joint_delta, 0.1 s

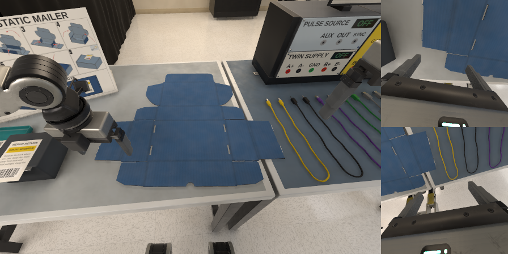R joints -13 116 23 122 -64 84 -142, 335 -323 215, 0 0 -100, 0 -100 0, 110. L joints 83 63 -88 132 81 -86 65, 341 208 83, 8 -4 -100, -7 -100 3, 110. Torso joints 383. Base. Head -1 50. Camera 117 -1 432, 65 -1 -76, -2 -100 0

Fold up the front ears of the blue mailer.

L499506498507524472528500 B500500500 E500500
